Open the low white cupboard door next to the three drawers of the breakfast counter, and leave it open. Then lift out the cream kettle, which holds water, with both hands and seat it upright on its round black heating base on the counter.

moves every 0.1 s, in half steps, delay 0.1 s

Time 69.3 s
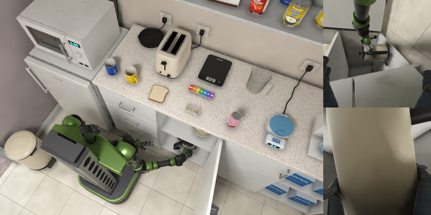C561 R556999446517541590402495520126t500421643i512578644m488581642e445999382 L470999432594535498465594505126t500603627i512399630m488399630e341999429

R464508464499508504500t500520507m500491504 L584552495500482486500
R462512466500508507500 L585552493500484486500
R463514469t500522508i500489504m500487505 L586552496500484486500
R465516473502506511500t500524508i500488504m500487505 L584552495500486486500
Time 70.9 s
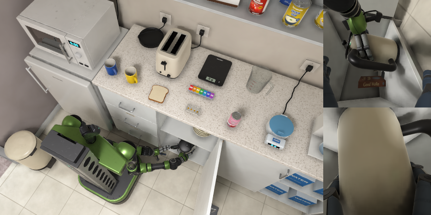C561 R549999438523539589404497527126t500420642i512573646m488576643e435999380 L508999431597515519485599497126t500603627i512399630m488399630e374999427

L500498500
L502498501
hold
hold
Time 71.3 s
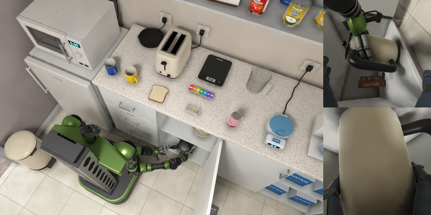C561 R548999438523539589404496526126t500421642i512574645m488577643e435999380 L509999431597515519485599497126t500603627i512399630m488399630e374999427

hold
R495514497
R497514501497498505500
R499512504496494502500 L499500502
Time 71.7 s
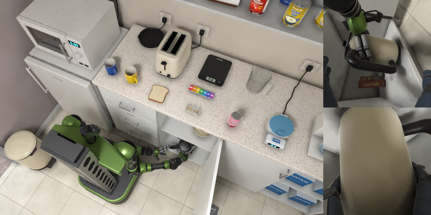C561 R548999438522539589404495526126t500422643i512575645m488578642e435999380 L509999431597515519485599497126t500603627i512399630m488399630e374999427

R501510510496492502500 L501500503500498500500
R503510514497492501500 L500500507
R502508518499490502500 L501500510
R502510518500488500500 L502500516500498500500
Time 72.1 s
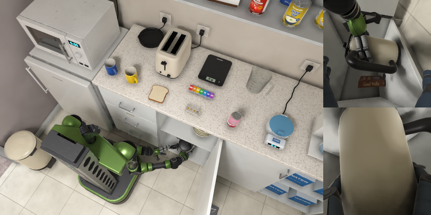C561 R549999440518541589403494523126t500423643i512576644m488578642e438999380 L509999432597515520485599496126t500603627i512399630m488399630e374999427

R502512518500488500500 L502500518501496498500
R501514517500488500500 L503500521501496498500
R499514516500488500500 L502500523501496498500
R498514513501490498500 L504500524501496498500
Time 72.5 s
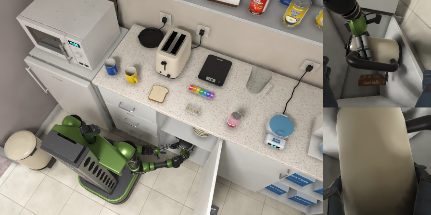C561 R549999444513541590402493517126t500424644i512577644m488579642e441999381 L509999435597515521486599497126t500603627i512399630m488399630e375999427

R498514511i500480507m500482507 L502500523501496498500
R499514509501496498500 L501502520500496500500
R499514504 L502502516500496500500
R499512502t500524506i500482506m500483506 L502500511
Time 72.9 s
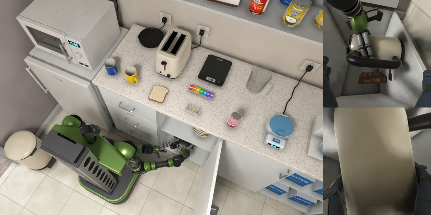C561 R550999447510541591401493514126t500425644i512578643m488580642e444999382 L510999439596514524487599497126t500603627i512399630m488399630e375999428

R499512497 L502498508
hold
hold
R497510493
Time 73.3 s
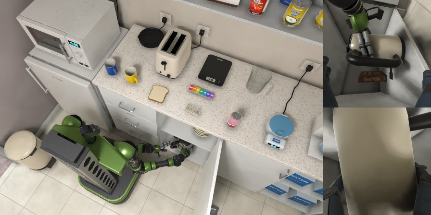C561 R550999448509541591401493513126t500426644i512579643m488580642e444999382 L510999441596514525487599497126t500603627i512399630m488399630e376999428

hold
hold
R498510496 L502500501499498497500
R497510501 L505502503499496497500
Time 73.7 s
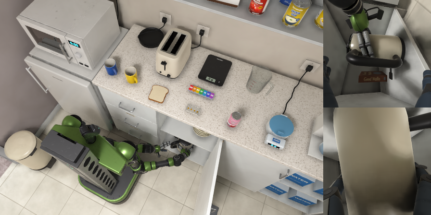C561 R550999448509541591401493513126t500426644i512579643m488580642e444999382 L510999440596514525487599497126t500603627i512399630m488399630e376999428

R498510503 L512504508501492496500
R497510505 L517504511503490495500
R497510505 L518504512503488492500
R497508505 L518504512503488492500
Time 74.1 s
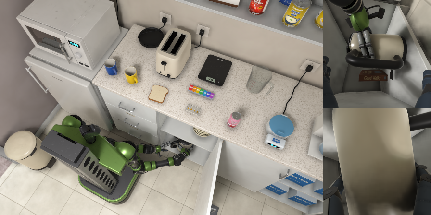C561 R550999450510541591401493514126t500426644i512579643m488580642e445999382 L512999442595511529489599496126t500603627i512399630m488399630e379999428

R496508502 L515502510502490494500
R497506501 L510500507500494496500
hold
hold
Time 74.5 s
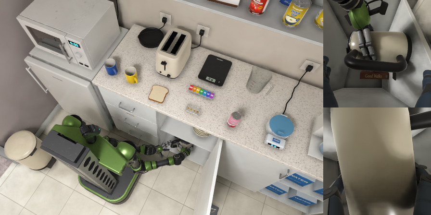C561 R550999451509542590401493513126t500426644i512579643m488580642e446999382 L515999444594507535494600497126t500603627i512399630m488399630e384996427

hold
hold
hold
R497502498t500512504i500491504m500492504 L507500504500498500500
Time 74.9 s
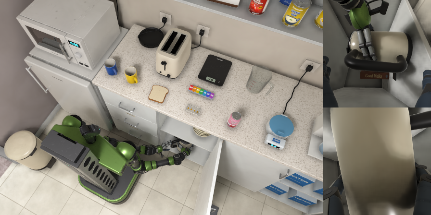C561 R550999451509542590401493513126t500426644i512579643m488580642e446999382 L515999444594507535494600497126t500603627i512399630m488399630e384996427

R500502500t500499500i500500501m500500501 L516500508
R500500500t500499500i500502499m500501499 L525500514
Rt500498500i500503498m500502498 L528500516500498500500
R497496501t500497500i500503497m500503497 L531500515
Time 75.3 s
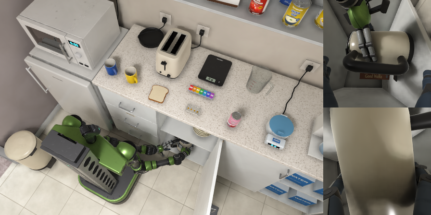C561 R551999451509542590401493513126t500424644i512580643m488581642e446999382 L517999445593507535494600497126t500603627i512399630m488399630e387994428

R497496505501502498500t500489494i500508494m500510494 L529500514502498501500
R496494509501504498500t500486491i500507495 L526500512500498500500
R497494512501506498500t500490493i500504498m500505497 L520498510500498500500
R497494512t500497497m500500501 L513498506
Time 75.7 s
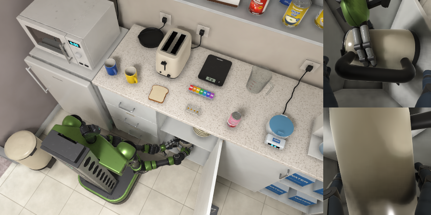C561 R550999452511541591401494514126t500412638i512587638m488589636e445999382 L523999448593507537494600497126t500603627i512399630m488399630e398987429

R496496509500504500500t500501501m500497503 L508498503
R498496506m500497502
Rt500501501 L502498501
hold
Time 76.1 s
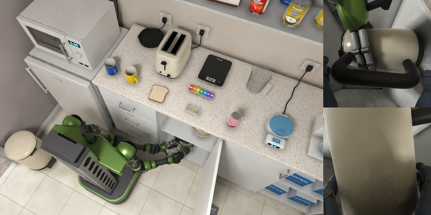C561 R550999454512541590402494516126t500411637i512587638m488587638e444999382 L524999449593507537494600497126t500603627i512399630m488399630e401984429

hold
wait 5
L498496499
hold
hold
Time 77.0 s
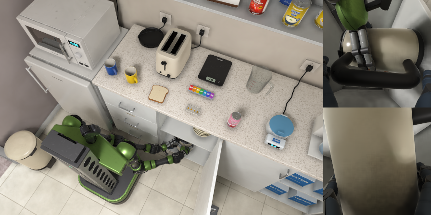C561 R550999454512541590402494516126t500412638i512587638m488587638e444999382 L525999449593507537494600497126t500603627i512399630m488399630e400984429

hold
Rt500505503i500496503m500497502 L501500503t500495503i500505503m500505503
Rt500513508i500488508m500489507 L501498506t500487509i500513508m500513508
Ri500488508 L504498505t500487509i500513508m500513508
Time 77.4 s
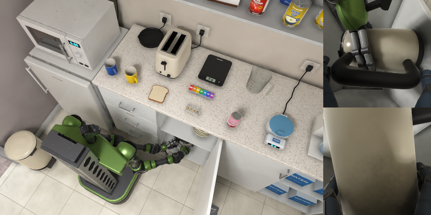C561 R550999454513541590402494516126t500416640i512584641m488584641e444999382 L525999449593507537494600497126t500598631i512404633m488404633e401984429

Rt500499499i500487505m500490506 L502496504t500501499i500512508m500512508
Rt500506502i500496501m500497501 Lt500497502i500501500m500501501
Rt500518507i500491503m500491503 Lt500495504m500501501
Rt500530511i500487505m500485505 Lt500494504i500499499
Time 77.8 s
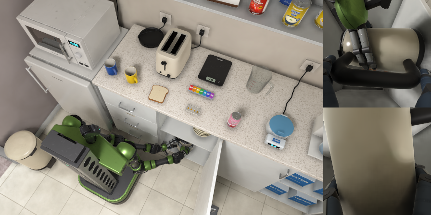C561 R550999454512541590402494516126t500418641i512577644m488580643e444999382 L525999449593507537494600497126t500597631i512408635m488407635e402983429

Rt500531510i500482506m500482506 L502496501
Ri500481506m500482506 Li500501501
Ri500480506
hold
